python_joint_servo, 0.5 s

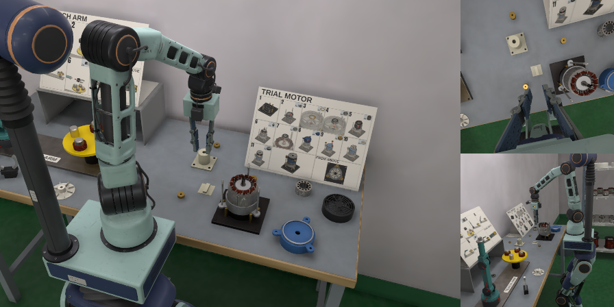R joints -33 4 -48 123 3 55 -18, 379 -83 215, 1 -1 -100, 3 -100 1, 29. Torso joints 385. Base. Camera -639 -455 1057, 75 21 -63, 29 -96 3
arm.servo_j([-0.576, 0.064, -0.832, 2.139, 0.054, 0.952, -0.312])
arm.gripper.move(0.029)
torso.move(0.385)
base.move(0.000, 0.000, 0.000)

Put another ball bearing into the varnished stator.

arm.servo_j([-0.724, 0.133, -0.669, 2.079, 0.105, 0.946, -0.043])
arm.gripper.move(0.034)
